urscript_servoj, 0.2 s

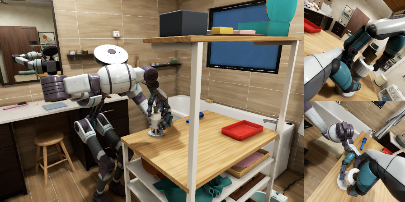R joints 148 48 -97 110 114 -70 -17, 650 -96 130, -4 -21 -98, 19 96 -21, 74, tips 21 11 153, 30 105 155, 6 104 155. L joints 64 18 -27 130 40 -68 78, 656 -100 65, 1 -91 -40, -100 -1 0, 44, tips 22 -21 153, 30 -85 155, 6 -87 154. Torso joints 281. Camera 1319 -943 519, -61 74 -28, 77 63 -2
servoj([2.5750, 0.8292, -1.6857, 1.9284, 1.9868, -1.2182, -0.2951]) # right
rq_move(97) # right
set_thumb([0.021, 0.011, 0.153]) # right
set_index([0.030, 0.105, 0.155]) # right
set_middle([0.006, 0.104, 0.155]) # right
servoj([1.1128, 0.3166, -0.4690, 2.2648, 0.6973, -1.1952, 1.3672]) # left
rq_move(160) # left
set_thumb([0.022, -0.021, 0.153]) # left
set_index([0.030, -0.085, 0.155]) # left
set_middle([0.006, -0.087, 0.154]) # left
set_torso([0.281])

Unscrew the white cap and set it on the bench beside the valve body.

servoj([2.6518, 0.8520, -1.7631, 2.0042, 1.8244, -1.1436, 0.1642]) # right
rq_move(95) # right
set_middle([0.006, 0.105, 0.155]) # right
servoj([1.1121, 0.3158, -0.4707, 2.2658, 0.6911, -1.1944, 1.3673]) # left
rq_move(192) # left
set_thumb([0.023, -0.049, 0.148]) # left
set_index([0.029, -0.066, 0.150]) # left
set_middle([0.006, -0.079, 0.152]) # left
